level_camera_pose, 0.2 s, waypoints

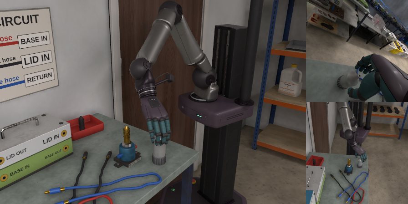R 23 482 886, 0 100 0, 44 0 -90, 55, tips 15 13 124, 21 82 125, 4 83 125, -13 83 122, -28 85 109. Base. Camera 582, 0 37 93, 100 0 0
R506621472500600500544500410055t500500500i500500500m500500500r500500500l500500500 B500500500

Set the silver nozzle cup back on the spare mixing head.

R506628472500600500544500410056t500499500
